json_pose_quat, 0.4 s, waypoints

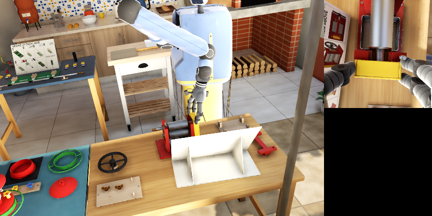R 604 -81 192, 7 -24 -97, -97 -25 -1, 74, tips 0 -49 177, 15 48 178, -15 48 178. Base. Camera 1887 -82 1039, -85 -11 -52, -7 99 -11
{"arm": {"position": [0.604, -0.081, 0.192], "rotation": [0.075, 0.783, -0.609, 0.102], "gripper": 0.074, "thumb": [0.000, -0.049, 0.177], "index": [0.015, 0.048, 0.178], "middle": [-0.015, 0.048, 0.178]}, "base": [0.000, 0.000, 0.000]}

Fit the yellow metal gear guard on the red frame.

{"arm": {"position": [0.603, -0.082, 0.189], "rotation": [0.076, 0.785, -0.606, 0.106], "gripper": 0.059, "thumb": [0.000, -0.023, 0.171], "index": [0.015, 0.027, 0.174], "middle": [-0.015, 0.026, 0.175]}, "base": [0.000, 0.000, -0.001]}
